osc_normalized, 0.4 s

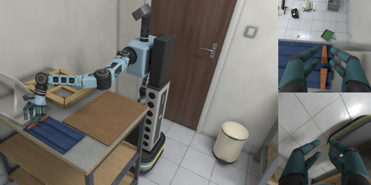R 149 -281 373, 0 0 -100, -83 56 0, 20, tips 19 -18 131, 19 18 131, -19 18 131, -19 -18 131. L 266 796 908, -3 53 -85, 100 7 0, 27, tips 19 22 131, 19 -22 131, -19 -22 132, -19 21 131. Base. Camera -586 1259 1634, 38 -76 -53, -87 -49 8

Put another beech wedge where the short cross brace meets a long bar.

[0.000, 0.000, 0.000, 0.000, 0.000, 0.000, 0.65, 0.000, 0.000, 0.000, 0.000, 0.000, 0.000, 0.000, 0.000, 0.000, 0.000, 0.000, 0.000, -0.002, -0.007, -0.101, 0.000, 0.000, 0.000, 0.51, 0.000, 0.000, 0.000, 0.000, 0.000, 0.000, 0.000, 0.000, 0.000, 0.000, 0.000, 0.000, 0.000, 0.000, 0.000]
